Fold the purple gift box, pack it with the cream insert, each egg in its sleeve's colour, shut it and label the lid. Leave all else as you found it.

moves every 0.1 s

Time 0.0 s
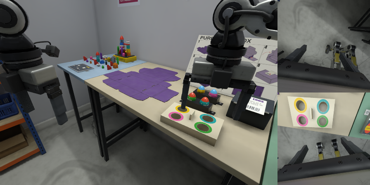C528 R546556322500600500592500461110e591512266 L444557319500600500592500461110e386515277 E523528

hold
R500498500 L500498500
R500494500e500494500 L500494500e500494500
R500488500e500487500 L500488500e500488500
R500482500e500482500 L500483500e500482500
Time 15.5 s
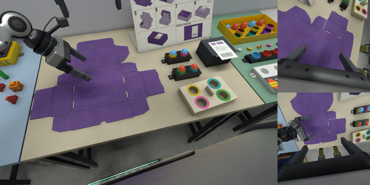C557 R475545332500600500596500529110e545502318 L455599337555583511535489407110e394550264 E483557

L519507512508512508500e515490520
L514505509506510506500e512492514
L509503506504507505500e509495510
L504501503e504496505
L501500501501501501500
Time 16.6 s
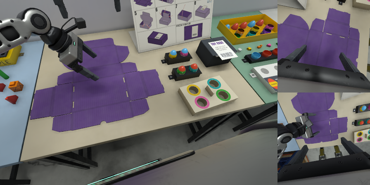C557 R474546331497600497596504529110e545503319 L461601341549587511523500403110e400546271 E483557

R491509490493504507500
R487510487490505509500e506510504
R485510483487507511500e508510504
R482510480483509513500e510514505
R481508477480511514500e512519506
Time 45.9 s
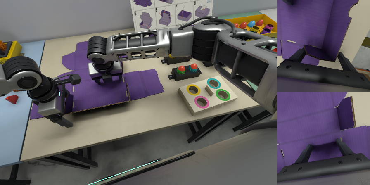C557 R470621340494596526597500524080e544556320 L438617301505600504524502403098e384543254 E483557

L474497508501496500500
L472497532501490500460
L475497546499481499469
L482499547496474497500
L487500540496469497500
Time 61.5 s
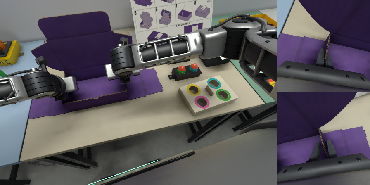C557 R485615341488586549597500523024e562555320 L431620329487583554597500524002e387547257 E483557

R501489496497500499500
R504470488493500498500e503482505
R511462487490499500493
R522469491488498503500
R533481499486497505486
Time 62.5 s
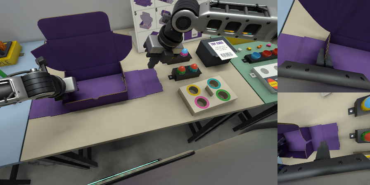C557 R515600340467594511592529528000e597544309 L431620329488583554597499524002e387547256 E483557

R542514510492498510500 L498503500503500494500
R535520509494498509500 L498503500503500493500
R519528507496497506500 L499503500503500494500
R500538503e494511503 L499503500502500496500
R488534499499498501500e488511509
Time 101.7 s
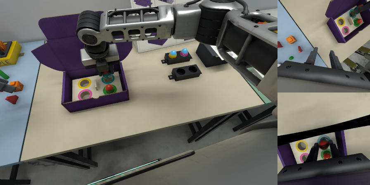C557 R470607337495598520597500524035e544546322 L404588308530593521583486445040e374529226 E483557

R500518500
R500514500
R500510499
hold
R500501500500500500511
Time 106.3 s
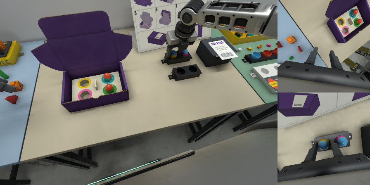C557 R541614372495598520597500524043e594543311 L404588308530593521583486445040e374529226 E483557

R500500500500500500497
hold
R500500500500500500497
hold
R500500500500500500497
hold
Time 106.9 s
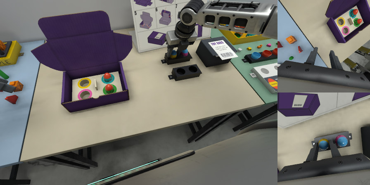C557 R541614372495598520597500524036e594543311 L404588308530593521583486445040e374529226 E483557

R500496500
R500478500
R499460499
R492458491
R484468482
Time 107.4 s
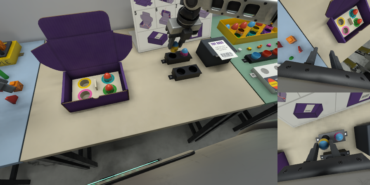C557 R539600369495598521597500524036e596539311 L404588308530593521583486445040e374529226 E483557

R475481473
R469491465
R465495461e491498506
R464495462e488497508
R462496466e482499511
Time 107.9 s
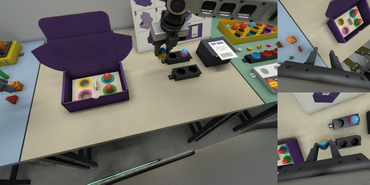C557 R522595351495598521597500524036e593537313 L404588308530593521583486445040e374529226 E483557

R460497470e475500514
R456498476500499500500
R452498482
R450499486
R449500487
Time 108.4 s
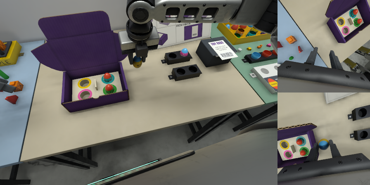C557 R498594340495598521597500524036e575538321 L404588308530593521583486446040e374529226 E483557

R449500487
R449499488e450501506
R449499490e450497503
R448500492
R448501493
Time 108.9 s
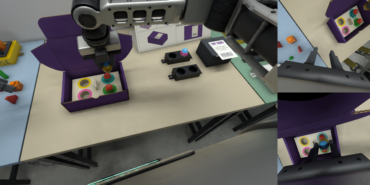C557 R470594335495598521597500524036e548538324 L404587308530593521583486446040e374529226 E483557

R448501493
R449502492
R453505493
R467519495
R482531498
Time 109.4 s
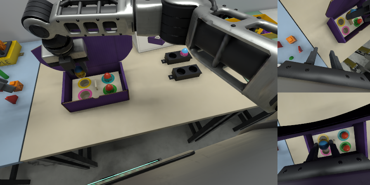C557 R448599331495598521597499524036e523541317 L404587308530593521583486445040e374529226 E483557

R494525500e493509495
hold
hold
hold
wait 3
R501500501
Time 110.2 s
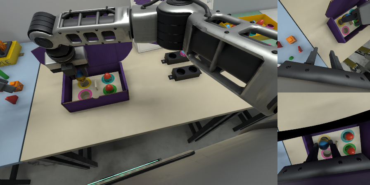C557 R447604331495598521597500524036e521543315 L404588308530593521583486445040e374529226 E483557

hold
hold
hold
R500508500
R500516500
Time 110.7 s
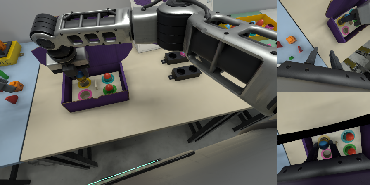C557 R447606331495598521597500524036e521544315 L404588308530593521583486445040e374529226 E483557

R500519499
R499517500
R499514500
R500510500
hold
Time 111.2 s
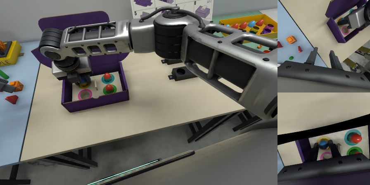C557 R447613331495598521597500525036e521548314 L404588308530593521583486445040e374529226 E483557

R500502500500501500511
hold
R500500500
hold
hold
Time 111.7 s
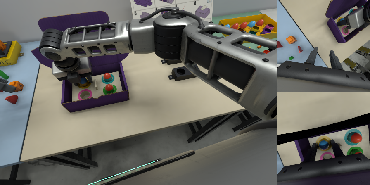C557 R447613331495598521597500524047e521549314 L404588308530593521583486445040e374529226 E483557

hold
R500497500
R501479501
R504462501
R517464503499500500500
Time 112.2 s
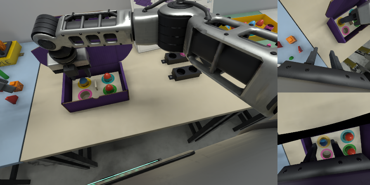C557 R448603332495598521597500524047e522545315 L404588308530593521583486445040e374529226 E483557

R531479504497499499500e531488515
R544491508497500499500e541494516
R549496508497500499500e547497514
R551498508497500499500e549500510
R551498509497500499500e548497507
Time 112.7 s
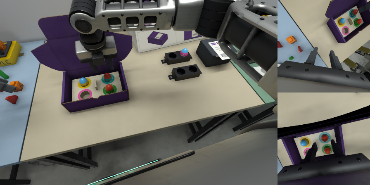C557 R472599336496599516597500524047e544542323 L404588308530593521583486445040e374529226 E483557

R552500509496500499500
R552499509496500499500
R552499509497500499500
R551500510498500499500
R551501511
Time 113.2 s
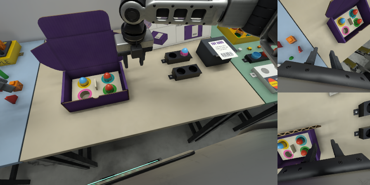C557 R500598341497599511597500524047e570540322 L404587308530593521583486445040e374529226 E483557

R550501512499500499500e542494488
R549502515
R547503520
R545504525
R542504529
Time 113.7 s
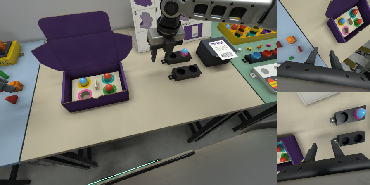C557 R525600351497599510597500524047e590539315 L404588308530593521583486445040e374529226 E483557

R541504531
R541504532500501500500
R540504533
R540504533e507496496
R540505533
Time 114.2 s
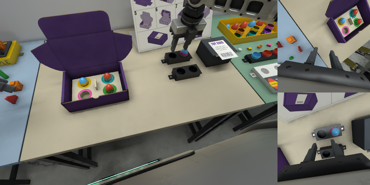C557 R547601368497599510597500524047e597538310 L404587308530593521583486445040e374529226 E483557

R538504531
R523502519
R508501507
hold
hold
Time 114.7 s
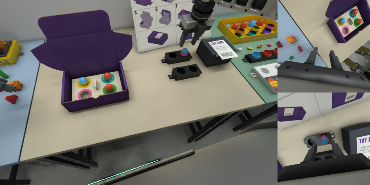C557 R555602375497599510597500524047e597538310 L404587308530593521583486445040e374529226 E483557

hold
hold
hold
R499500499
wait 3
R501518500
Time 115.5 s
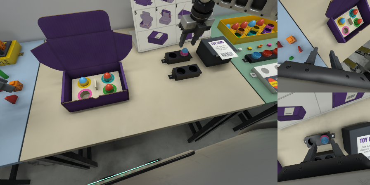C557 R555602375497599510597500524047e597538310 L404587308530593521583486445040e374529226 E483557

R502534499500500500497
R502532499
R501516500
R500505500
hold
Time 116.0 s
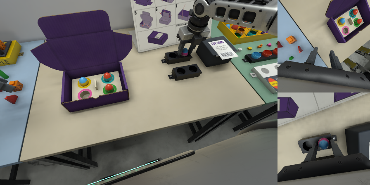C557 R555614375497599510597500524044e596543310 L404587308530593521583486445040e374529226 E483557

hold
R500500500500500500497
hold
R500500500500500500497
hold
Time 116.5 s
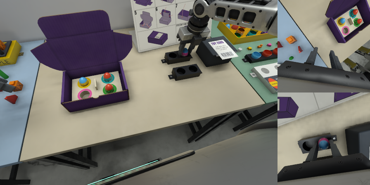C557 R555614375497599510597500524037e596543310 L404587308530593521583486445040e374529226 E483557

R500500500500500500497
hold
R500500500500500500497
hold
R500496500
R500478500
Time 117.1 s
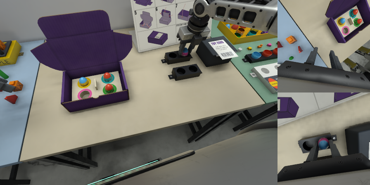C557 R555612374498599510597500524035e596542310 L404587308530593521583486445040e374529225 E483557

R498460499
R491458493e505482499
R481469485
R470482477
R462492470
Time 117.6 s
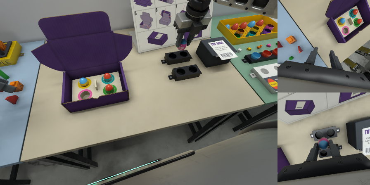C557 R546597367498599511597500524035e598537310 L404588308530593521583486445040e374529226 E483557

R458495468
R458496467
R458497467e485499510
R458497467e483497511
R457496468
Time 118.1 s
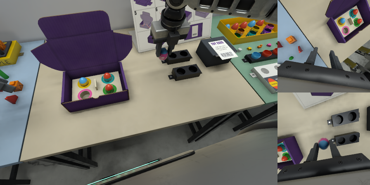C557 R523595350498599511597500524035e592536314 L404587308530593521583486445040e374529226 E483557

R457497469500499500500
R456498471
R455499472
R454499472
R454499472
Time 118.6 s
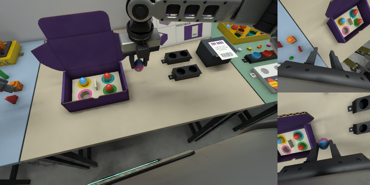C557 R499594334498599511597499524035e575538321 L404588308530593521583486446040e374529226 E483557

R454499474e457500509
R454500476e455501506
R452500480e451502503
R450501483e450501500
R448501486
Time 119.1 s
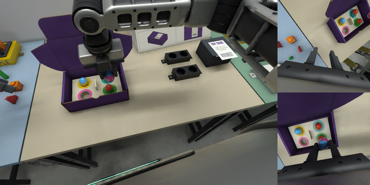C557 R474594323498599511597499524035e549539324 L404588308530593521583486445040e374529226 E483557

R448501487
R449502488
R453505489
R467519492
R482532495
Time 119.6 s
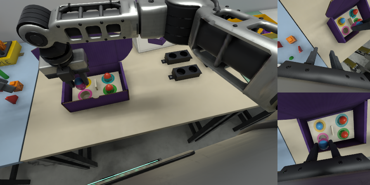C557 R451599317498599511597499524035e525541318 L404588308530593521583486445040e374529226 E483557

R494525499e495509496
R499509500
hold
hold
hold
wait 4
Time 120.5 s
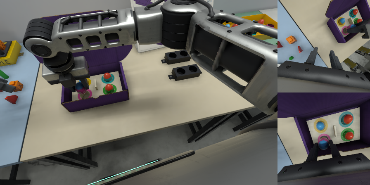C557 R450603317498599511597500524035e523543316 L404587308530593521583486445040e374529226 E483557

R501508500500500500490
R501516501500500500490
R500520501500500500490
R499518500
R500514499
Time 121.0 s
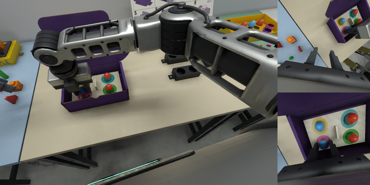C557 R450611317498599511597500524035e523547315 L404587308530593521583486446040e374529226 E483557

R500509500
hold
R500501500500500500511
R500500500
hold
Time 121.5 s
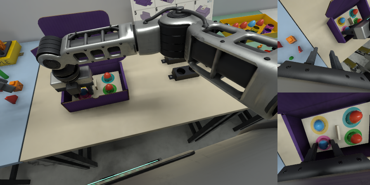C557 R450613317498599511597500524046e523549315 L404587308530593521583486445040e374529226 E483557

hold
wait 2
R500497500
R500479500
R503460501500499500500
R513458504501495502500
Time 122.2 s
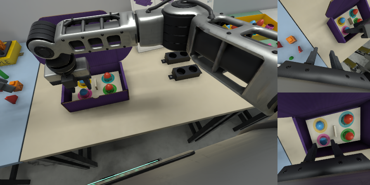C557 R451602318497599511597500526046e524545316 L404587308530593521583486445040e374529226 E483557

R525469508501490503500e534481516
R537480513502485505500e549486517
R544486515503482506497
R548489515504481506500
R548490514503481505500 L501500501500501500500
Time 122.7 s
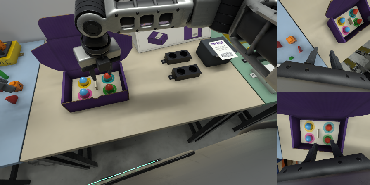C557 R473593324483598514584507553043e550539324 L404588308530593521583486445040e374529226 E483557

R547490514503480506500 L502497509502507500500
R548490515503480506500 L504495517504513499500
R548489515503481506500 L506494521504516498500
R547489515503481506497 L506493521505516498500
R541490516504479506500 L506493521505516498500
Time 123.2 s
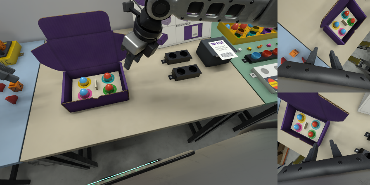C557 R498587332467594510559512580040e584538318 L407585317537591520566489426040e375530234 E483557

R533490519504477506500e538495480 L506494521505516499500e508497524
R520490524504474506500e521495488 L506494522505516499500
R508490529505471506500 L505493521505516499500
R497491532505469506500 L505494521504516498500
R491492533505468506500 L505494521504516498500
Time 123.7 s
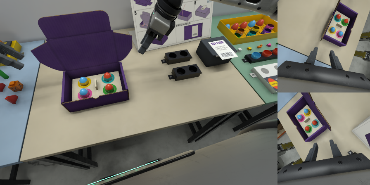C557 R504582346455589497511509599040e593537313 L410581328545588514541494409040e380529247 E483557

R489492534506468506500 L505494521505516498500
R490492531506470506500 L505494519505515499500
R494494519504480504500 L503496512503509499500
R498498507 L502498504501503500500
hold
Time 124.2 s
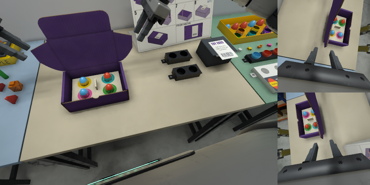C557 R501579357451586486476502597040e582538318 L412579335549587511525498403040e385530257 E483557

L500500500
L499501501500500500500
hold
hold
R490503496500500500495 L510502501500500500495
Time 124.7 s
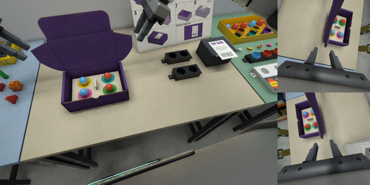C557 R500579357451586486476502597040e582538318 L412579335549587511525498403039e385530257 E483557

R480506493501500500500 L519506502501500500500
R475508491e487499505 L523508502501500500495
R477507492501500500495e488500504 L521507502501500500500
R486504495 L513505502501500500495
R495502498500500500495 L505502501
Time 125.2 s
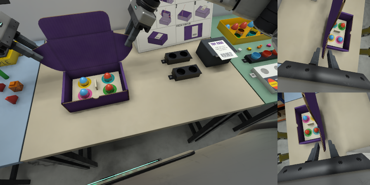C557 R490583353451587487476501597024e577540320 L421583336549586512525500403025e385532258 E483557

L500500500500500500495
R500500499500500500495
R500500500 L500499500500500500495
R500500500500500500495
L500500500500500500495
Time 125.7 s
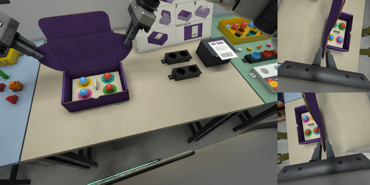C557 R490582353452587487476501597015e577540320 L421582336549587512524500403010e385532258 E483557

R500500500500500500495
L500500500500500500497
R500500500500500500497
L500500500500500500497
R500500499500502500497 L500500499500498500500
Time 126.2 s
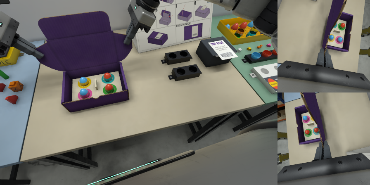C557 R490582353451587487476501597003e577540320 L421583336549587512525500403002e385532258 E483557

R501500496500512500500 L502500496500488500500
R501500492500523500500 L503500493500477500500e486493477
R500500490500529500505 L504500491500471500500
R499500489500530500500 L505500491500470500505
R498500490499530500500 L506500492500470500500
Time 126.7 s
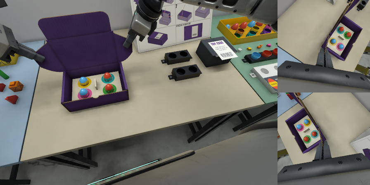C557 R490582348451586510520500598002e584538318 L423583332539586532564500423002e380529247 E483557

R497500490499530500500 L507500493499470500500
R496500491499530499500 L508500494499470500500
R495500491499530499500e488494506 L509500494499470500500
R494500492500530499500 L509500495499471500500e502492504
R493500493500529500500 L510500496499471500500e504490509
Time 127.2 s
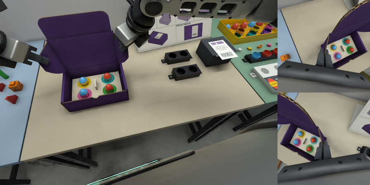C557 R488582344463587534568500573002e581536319 L428582329517587547594500467002e378526243 E483557

R492500494499529500500 L510501498499470500500
R491501494499530500500 L510501499499470500500
R491500495500530500500 L510500500499471500500
R490500496500529499500 L511501501500471500500
R490501497500529500500 L511501502500470500500
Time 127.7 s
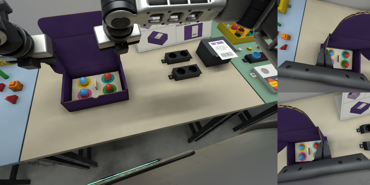C557 R483582341487587548596499527002e564537323 L433582328489587549598500521002e384523254 E483557

R491501498500528500500 L510501502499472500500
R494500498499517500500 L506500502499483500500
R497500499499506500500
L500501500500499500500
R500501500500500500500
